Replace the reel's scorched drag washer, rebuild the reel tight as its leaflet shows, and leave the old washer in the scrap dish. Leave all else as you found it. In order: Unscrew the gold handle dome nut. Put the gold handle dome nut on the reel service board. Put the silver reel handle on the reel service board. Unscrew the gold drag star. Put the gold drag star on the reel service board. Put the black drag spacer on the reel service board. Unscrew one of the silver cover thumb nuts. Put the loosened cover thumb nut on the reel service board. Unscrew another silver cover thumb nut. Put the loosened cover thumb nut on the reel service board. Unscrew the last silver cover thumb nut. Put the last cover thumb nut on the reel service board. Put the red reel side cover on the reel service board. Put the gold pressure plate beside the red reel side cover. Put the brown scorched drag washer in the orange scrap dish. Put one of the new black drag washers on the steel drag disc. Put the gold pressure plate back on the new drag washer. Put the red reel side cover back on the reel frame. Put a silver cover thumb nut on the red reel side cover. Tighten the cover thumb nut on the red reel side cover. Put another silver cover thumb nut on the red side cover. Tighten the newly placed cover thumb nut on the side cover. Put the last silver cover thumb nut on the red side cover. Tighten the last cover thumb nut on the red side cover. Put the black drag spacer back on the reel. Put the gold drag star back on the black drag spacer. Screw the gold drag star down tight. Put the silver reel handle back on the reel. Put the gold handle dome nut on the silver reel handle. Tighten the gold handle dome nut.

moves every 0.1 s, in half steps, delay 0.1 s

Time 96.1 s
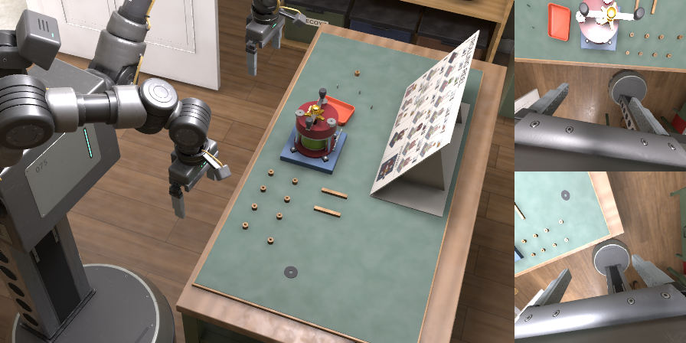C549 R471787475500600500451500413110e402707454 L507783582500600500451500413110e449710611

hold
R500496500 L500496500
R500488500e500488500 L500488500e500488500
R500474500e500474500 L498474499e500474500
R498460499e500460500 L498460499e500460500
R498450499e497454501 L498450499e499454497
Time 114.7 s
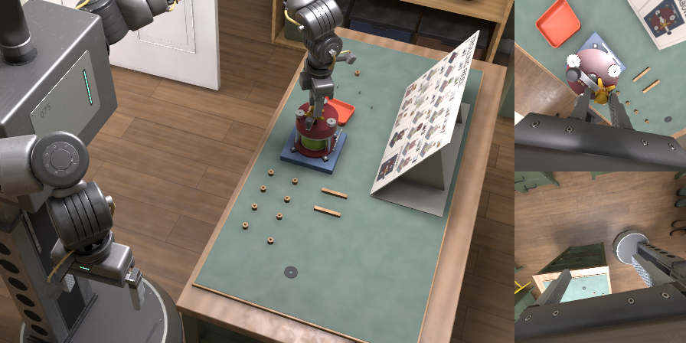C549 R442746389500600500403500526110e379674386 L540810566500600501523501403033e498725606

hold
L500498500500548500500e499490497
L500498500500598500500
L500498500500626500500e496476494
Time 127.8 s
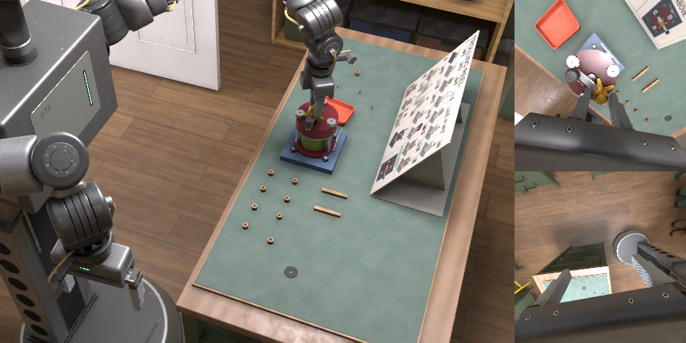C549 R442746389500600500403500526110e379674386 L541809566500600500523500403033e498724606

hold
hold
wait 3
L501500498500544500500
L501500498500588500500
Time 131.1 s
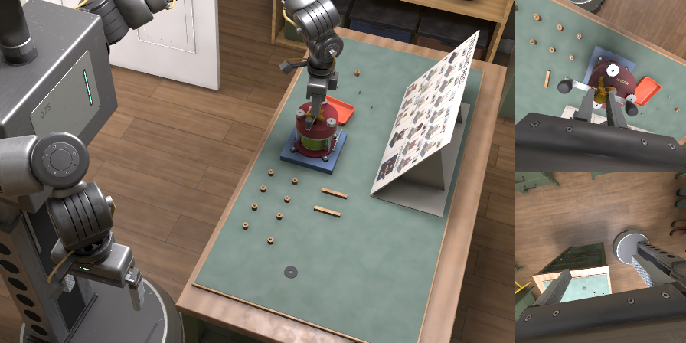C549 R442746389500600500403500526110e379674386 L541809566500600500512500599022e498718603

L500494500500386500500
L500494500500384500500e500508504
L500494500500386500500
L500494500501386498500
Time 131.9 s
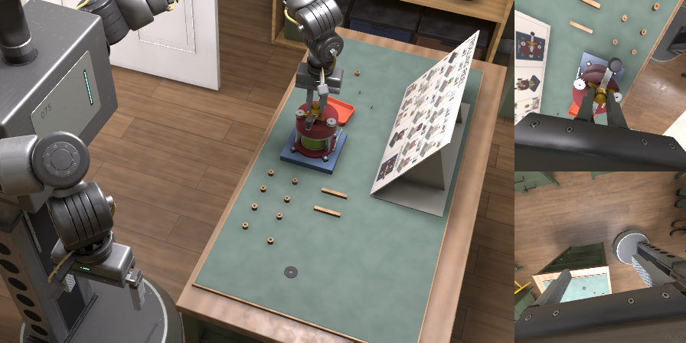C549 R442746389500600500403500526110e379674386 L541809566500600500401500512022e498723606

L500494500500384500500
L500494500500386500500e500500500
L500494500500386500500e499492497
L500494500500386500500
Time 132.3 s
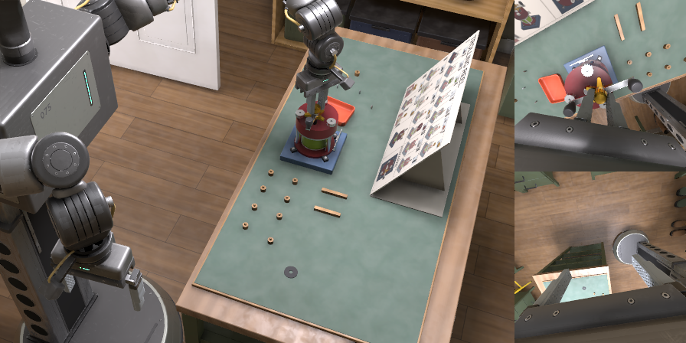C549 R442746389500600500403500526110e379674386 L540809566500600500422500437022e498723606

L500498500500384500500
L500502500500384500500e500500500
L500502500500392500500
L500500500500428500500
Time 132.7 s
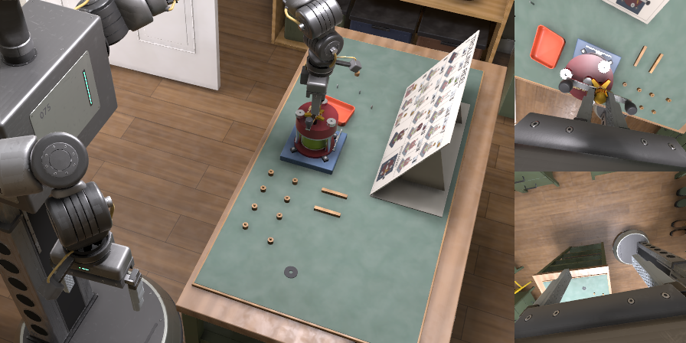C549 R442746389500600500403500526110e379674386 L541809566500600500490500400022e498723606

hold
L500498500500494500500
hold
hold
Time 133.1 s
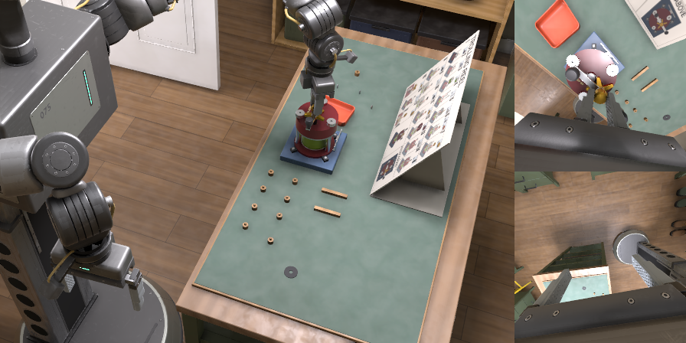C549 R442746389500600500403500526110e379674386 L541809566500600500522500403022e498723606

L500482500e497482496
L496466498500502500500
L478466494501510498500
L452486488500520500500
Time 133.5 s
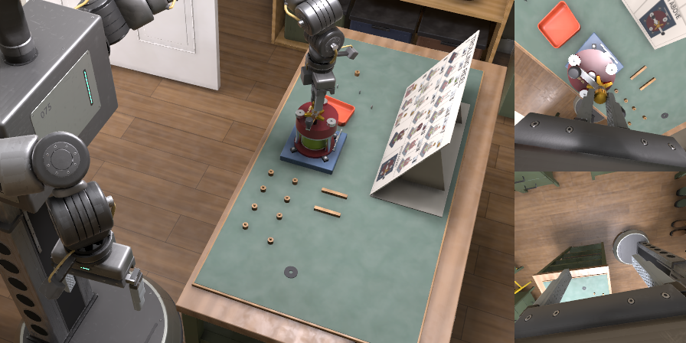C549 R442746389500600500403500526110e379674386 L540805565500600500521500402022e497721606

L425520480500532500500
L408550475500540500500
L404578474501546503500
L414594476499548502500e508542502
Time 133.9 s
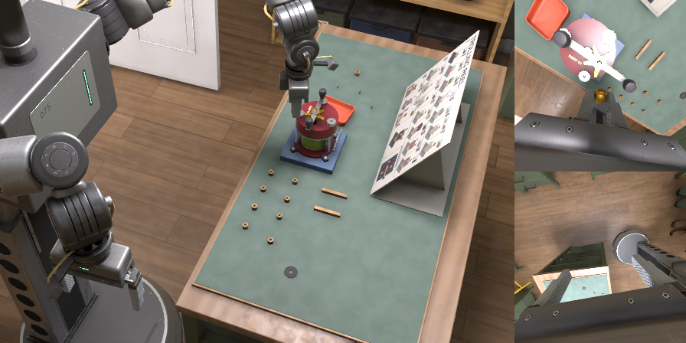C549 R442746389500600500403500526110e379674386 L523812561501600500494501400022e496724611

L430610480499550502500e514554494
L446618483499550502500e518562486
L461622488499548502500e518582482
L477618493498542499500e512586488
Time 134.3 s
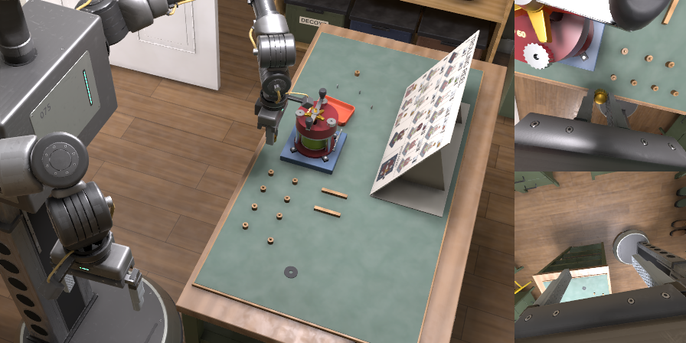C549 R442746389500600500403500526110e379674386 L512832557500600501464500407022e498732609

L487600498498532499500
L496578500498520499500
L500550500
L500528500501502498500
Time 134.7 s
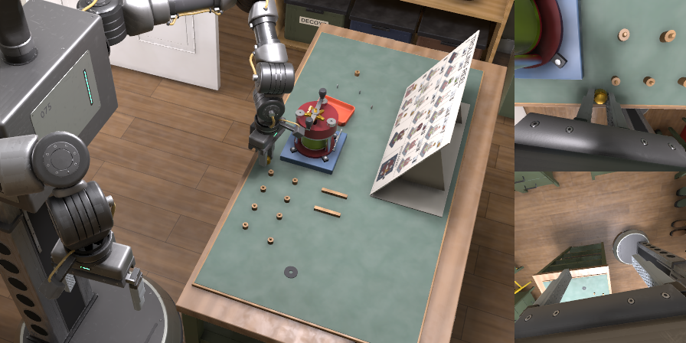C549 R442746389500600500403500526110e379674386 L510852557500600500447500415022e500748606

L500510500
L500502500500500500510
hold
hold
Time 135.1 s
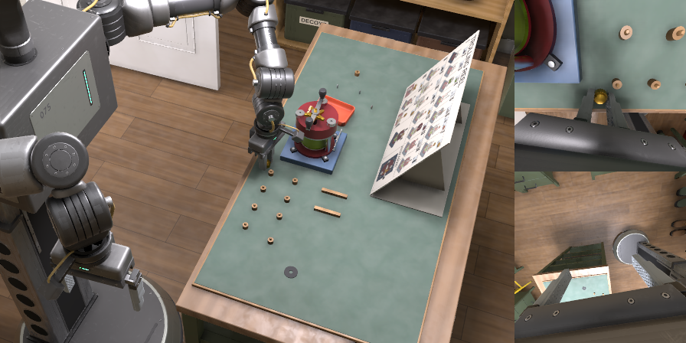C549 R442746389500600500403500526110e379674386 L510854557500600500446500416023e500749606

hold
hold
hold
L500476500500502500500
L500448500500508500500
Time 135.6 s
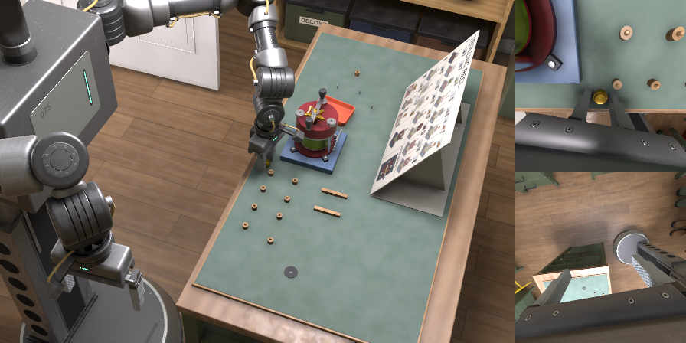C549 R442746389500600500403500526110e379674386 L510852557500600500446500416032e500748606

L502410501500532500500
L505388503500560500500e490422515
L514370502500578500500e486410515
L522366506500584500500e481412515
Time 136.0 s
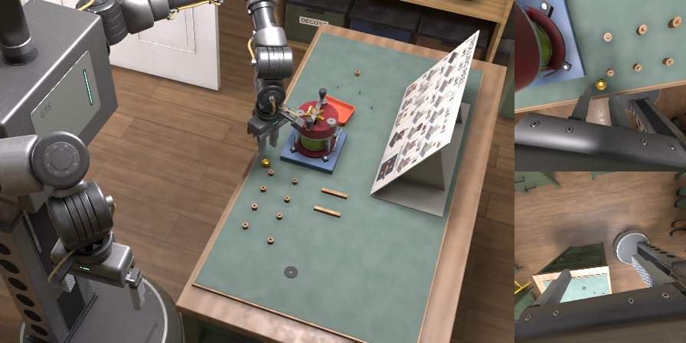C549 R442746389500600500403500526110e379674386 L511835557500600499426500433032e499739609

L535368510502584501500e480416510
L550374515502584501500
L570384520502586501500e483426494
L586402524500584500500e487428481
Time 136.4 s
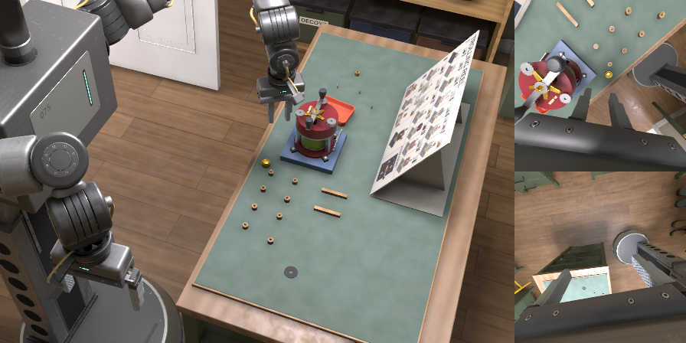C549 R442746389500600500403500526110e379674386 L519809559500600500401500485032e495722612

L598436527500574500500e498448468
L598472527501560498500e510478460
L574506522501536498500
L545526513
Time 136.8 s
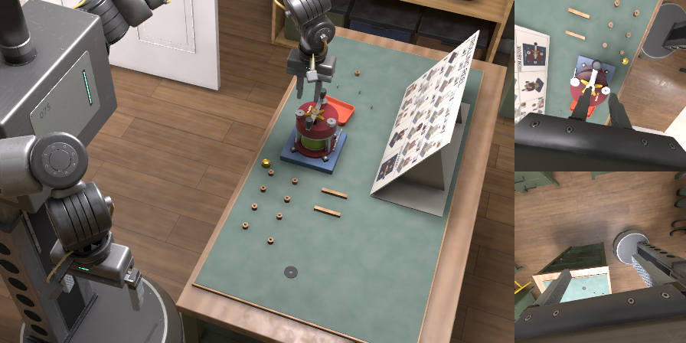C549 R442746389500600500403500526110e379674386 L537798564500600500405500531032e494712607

L517526506
hold
hold
hold
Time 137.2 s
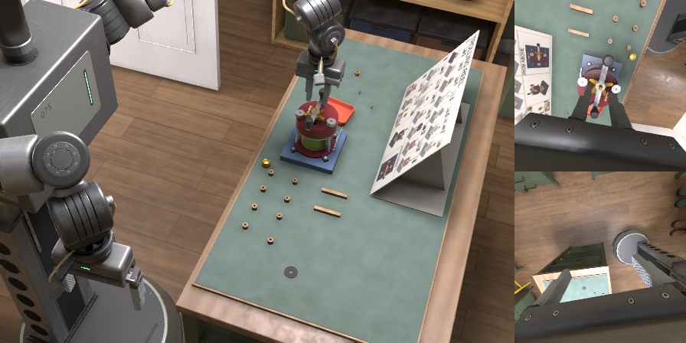C549 R442745389500600500403500526110e379674386 L541802566500600500406500534032e496714604

L500500500
L502510501
L502524501
L500538500502502501500
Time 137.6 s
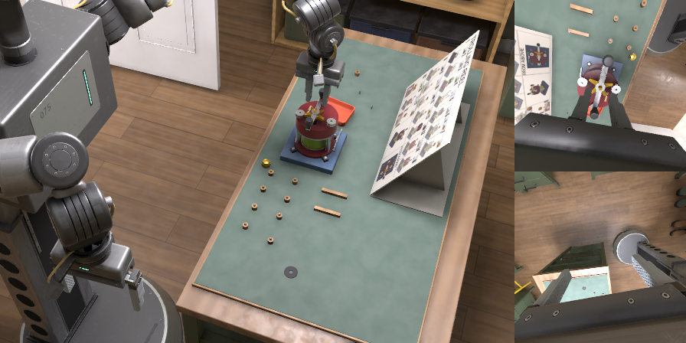C549 R442746389500600500403500526110e379674386 L541803566500600500406500534032e496715604

L498546499
L500544500
L500532500
L500516500
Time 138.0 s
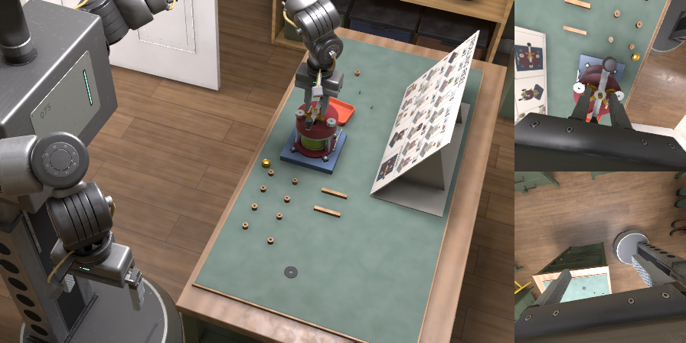C549 R442746389500600500403500526110e379674386 L541811566500600501406500535032e498719604

hold
hold
hold
L500500500500500500479
L500500500
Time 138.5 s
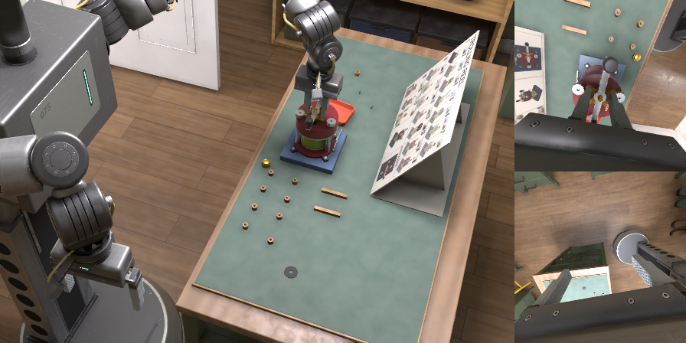C549 R442746389500600500403500526110e379674386 L541812566500600501406500535032e498721604

hold
hold
hold
hold
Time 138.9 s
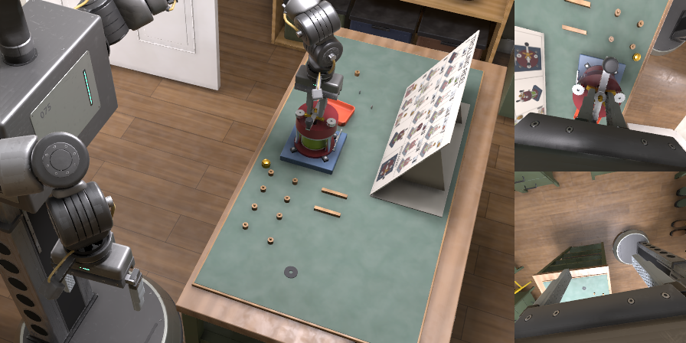C549 R442746389500600500403500526110e379674386 L541813566500600501406500535020e498721604

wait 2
L500478500
L500456500
L500438500
L498438504
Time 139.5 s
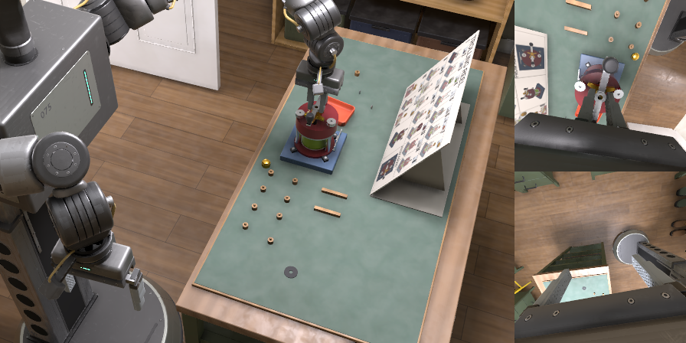C549 R442746389500600500403500526110e379674386 L541806566500600500406500535020e497717604

L491458522500502500500
L484488548
L477524575499506502500
L474550594499508502500
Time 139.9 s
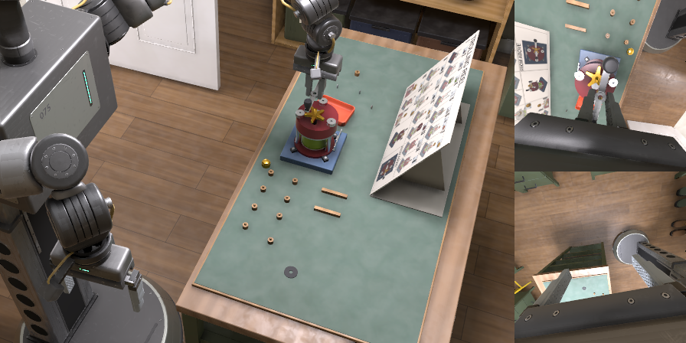C549 R442746389500600500403500526110e379674386 L539801571500600500407500536020e494715608

L472570600500508500500
L473578593500506500500
L474586585500508500500
L475592579500508500500e470562559
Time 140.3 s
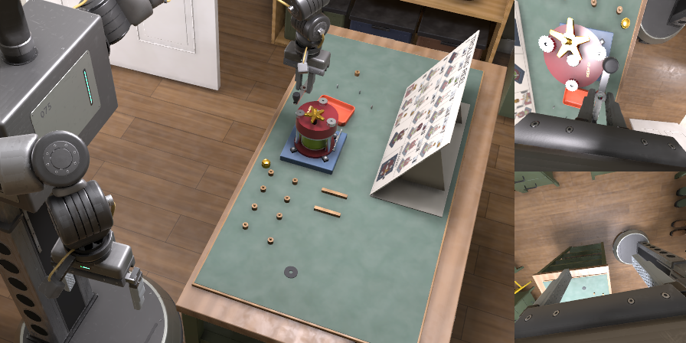C549 R442745389500600500403500526110e379674386 L533817593499600500409500542020e487726626

L479600572501508498500e474574550
L480604564501508498500e480576537
L487606549500506500500e490566522
Re502502501 L490604535500506500500e496564509
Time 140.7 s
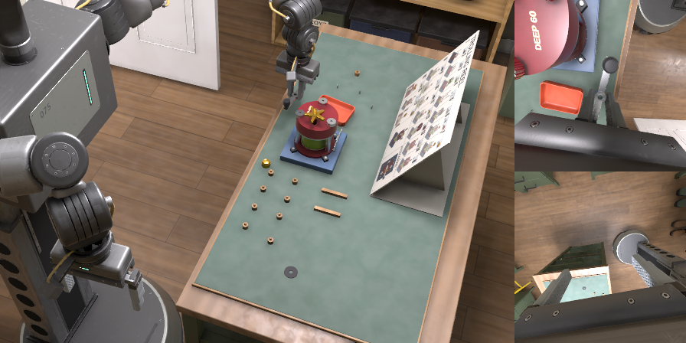C549 R442745389500600500404500526110e379674385 L529835604500600500411499546020e484737632

L494590517
L497566505501502498500
L501542498
L499524497
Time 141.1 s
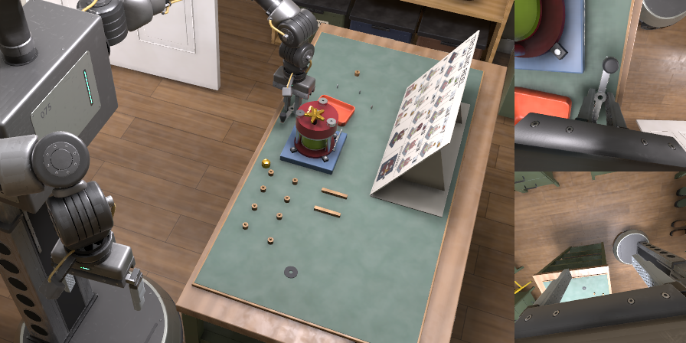C549 R442746389500600500403500526110e379674386 L528852608500600501412499548020e484747632

hold
L499502502500500500510
hold
hold
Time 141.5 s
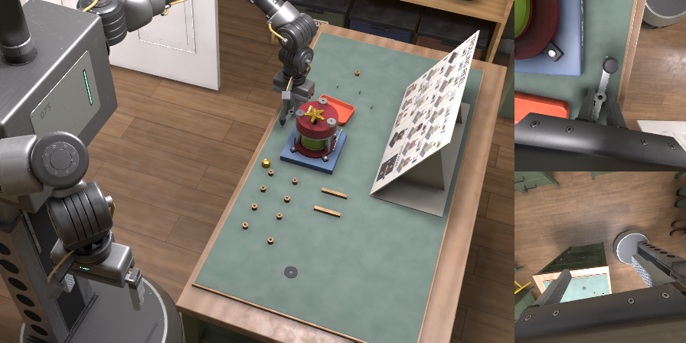C549 R442746389500600500403500526110e379674386 L528854608500600500412500548025e485749631

hold
hold
hold
L500476500
L500454500
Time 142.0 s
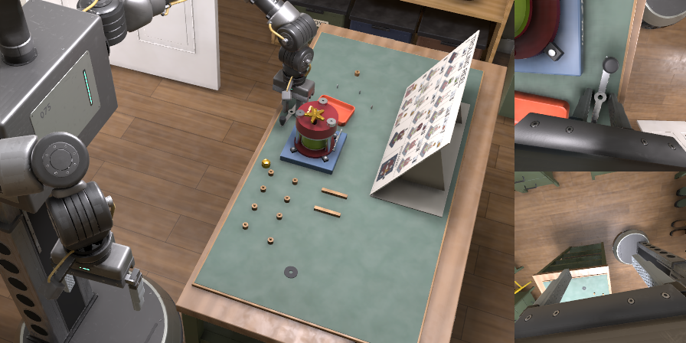C549 R442746389500600500403500526110e379674386 L528854608500600501412499548030e485749631

L501432498
L499424497500508500507
L502420492500538500500
L502422486500572500515
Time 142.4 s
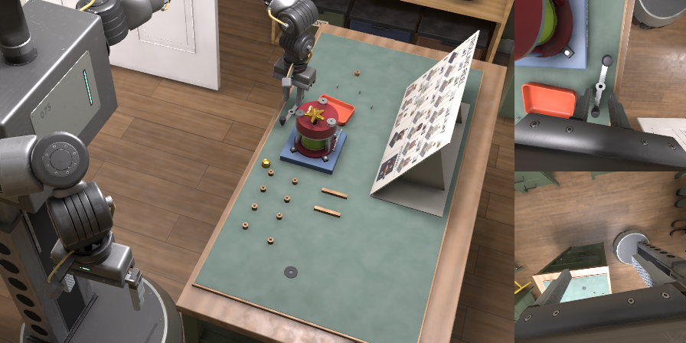C549 R442746389500600500403500526110e379674386 L528840608500600500415500552031e482744634

L509426473500600500500e503458493
L512430461499612502508
L515434451501616503500
L516438443502618501509
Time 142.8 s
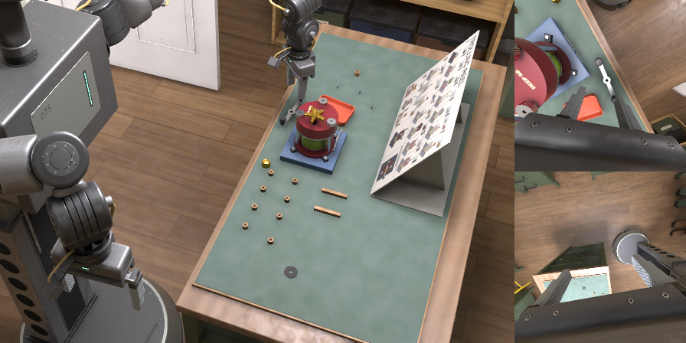C549 R442745389500600500403500526110e379675386 L530826602500600500466500594053e482736634

L515444441500616500500
L517448437500618500508e527460458
L519452438500616500500e528456451
L520454436500616500500e528456447
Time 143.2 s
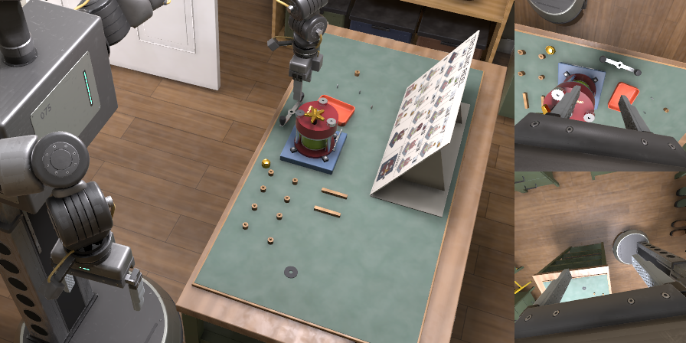C549 R442745389500600500404500526110e379674386 L533814590500600500545500589070e487729627

L520458432499618502500e527462444
L521460428500616500500e527462440
L520468425500608500500e527466435
L520478430500590500500e524472436
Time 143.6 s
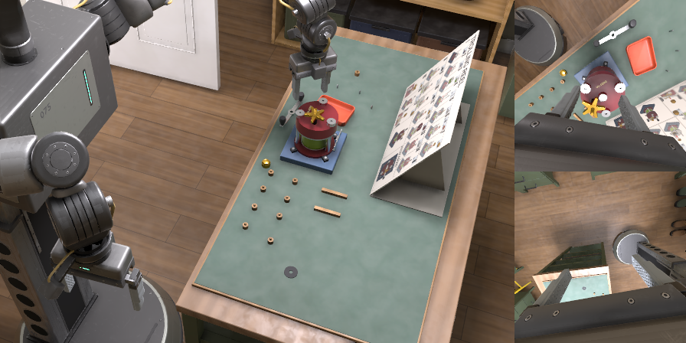C549 R442746389500600500404500526110e379674385 L538806576500600500596500529070e493721615

L516496443500556500500
L511510463
L503514484
L502506496
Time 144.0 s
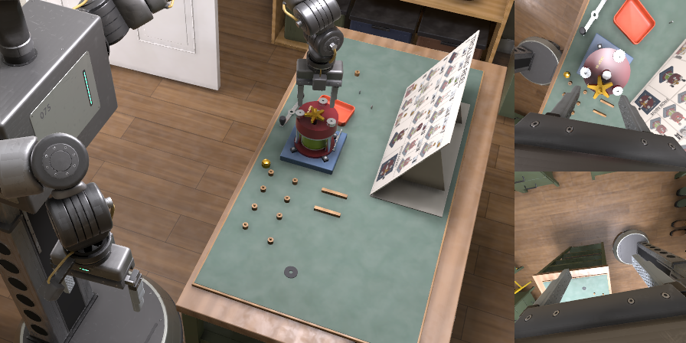C549 R442746389500600500403500526110e379674385 L541806566500600501600500496070e497717605

hold
hold
hold
L496512498
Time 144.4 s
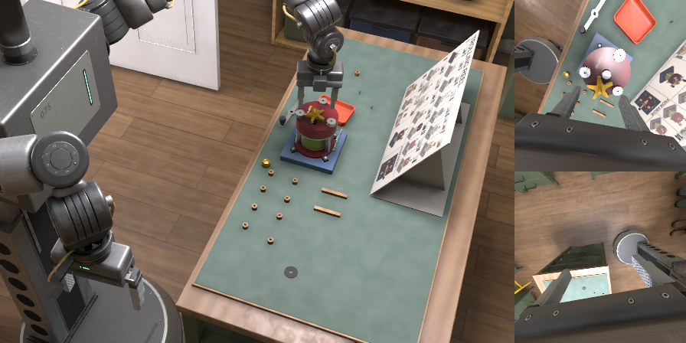C549 R442746389500600500403500526110e379674386 L541806566500600500600500497070e497718604

L494526499
L493538501
L496540503
L499532502
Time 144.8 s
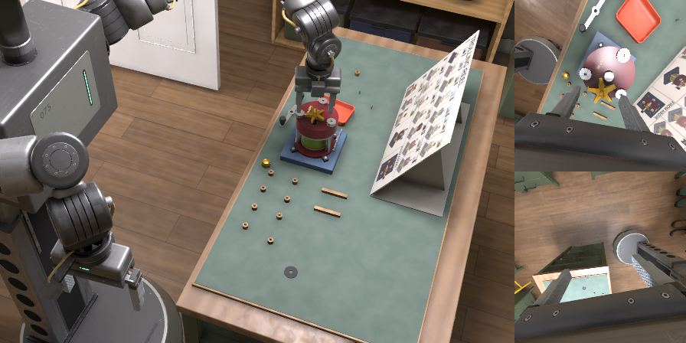C549 R442746389500600500403500526110e379674385 L540812566500600500600500497070e498721605

L500518500
hold
L498502499
hold
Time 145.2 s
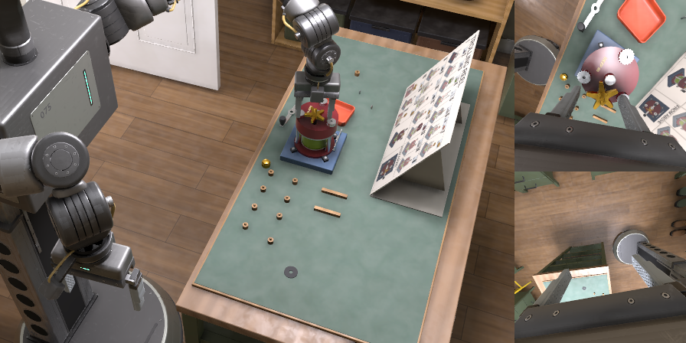C549 R442746389500600500403500526110e379674385 L540815566500600500600500497070e498723605

L500500500500500500469
hold
hold
hold
hold
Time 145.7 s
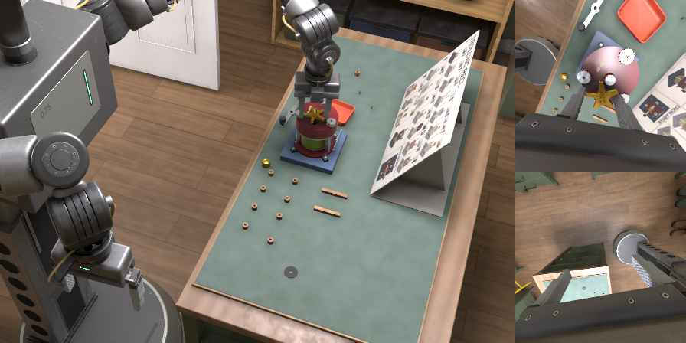C549 R442746389500600500403500526110e379674385 L540815566500600500600500497048e498723605

hold
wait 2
L501500498500456500490
L502500496500410500500
L502500496500382500500
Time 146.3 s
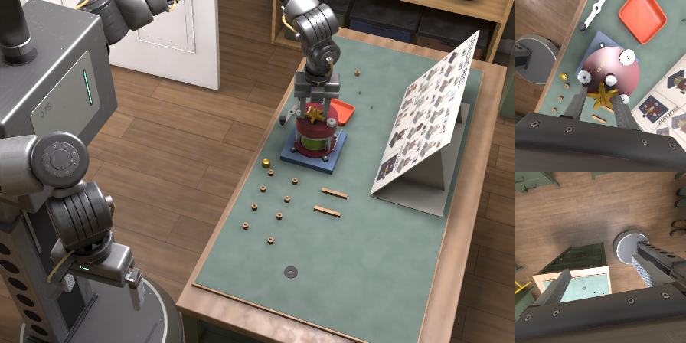C549 R442746389500600500403500526110e379674385 L540815566500600500600500505047e498723605

L502500496500380500500
L504500497500380500500e502512501
L504500497500380500500
L505500498500382500500e502500496
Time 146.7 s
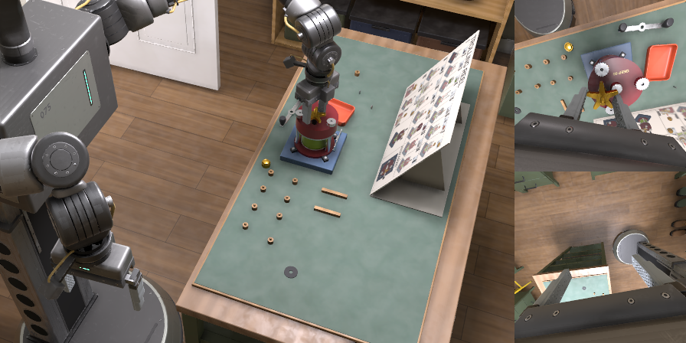C549 R442746389500600500403500526110e379674386 L540815565500600500565500576047e499727605

L504500500500382500500
L504500500500380500500e500492496
L504500500500380500500
L504500502500380500500e500500500
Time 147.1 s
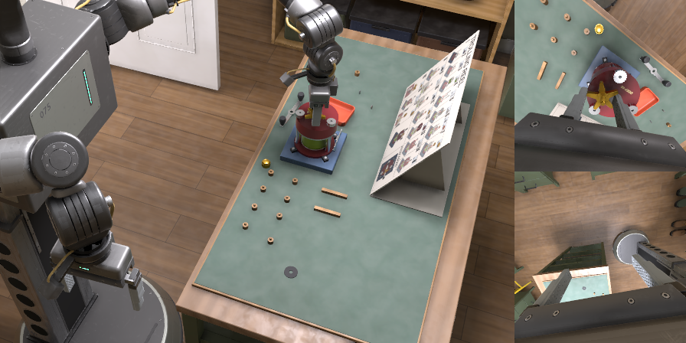C549 R442746389500600500403500526110e379674385 L541815565500600500489500599047e499727605

L504500502500382500500e500498500
L503500504500382500500e500498500
L503500504500380500500e499500502
L502500505500380500500e499498502
